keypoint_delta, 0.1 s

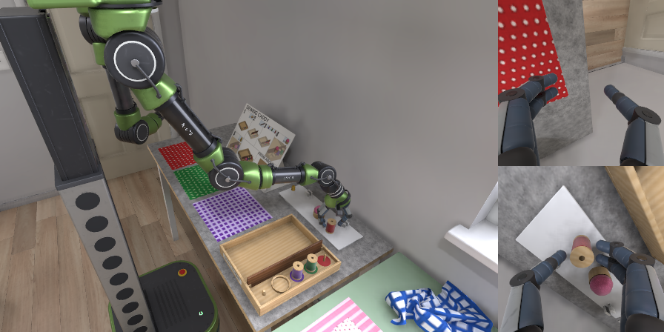R 320 783 789, 0 100 0, -100 0 8, 43, tips 0 -31 146, 12 30 146, -12 29 147. L -405 699 1508, -11 93 36, -27 -38 88, 69, tips 0 44 146, 12 -43 146, -12 -43 146. Base. Camera 837, 0 56 83, 100 0 0

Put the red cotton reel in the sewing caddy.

R500501500494500500505500500t500505500i500496500m500496500 L500500500499498504501502496t500500499i500500500m500500500 B500500500
